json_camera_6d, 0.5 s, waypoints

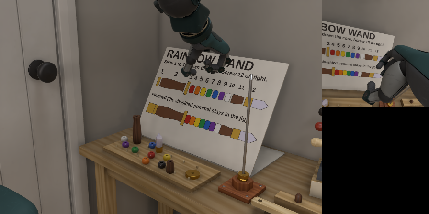R 96 -73 815, -17 73 66, 92 -13 38, 23, tips 17 21 107, 17 73 108, 6 43 74. Camera 434, 0 -95 -31
{"arm": {"position": [0.096, -0.073, 0.815], "rotation": [-0.363, -0.671, 0.646, 0.917, -0.134, 0.376], "gripper": 0.023, "thumb": [0.017, 0.021, 0.107], "index": [0.017, 0.073, 0.108], "middle": [0.006, 0.043, 0.074]}}

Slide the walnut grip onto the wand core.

{"arm": {"position": [-0.034, -0.004, 0.963], "rotation": [-0.419, -0.771, 0.480, 0.858, -0.164, 0.486], "gripper": 0.023, "thumb": [0.017, 0.021, 0.107], "index": [0.017, 0.073, 0.108], "middle": [0.006, 0.043, 0.074]}}
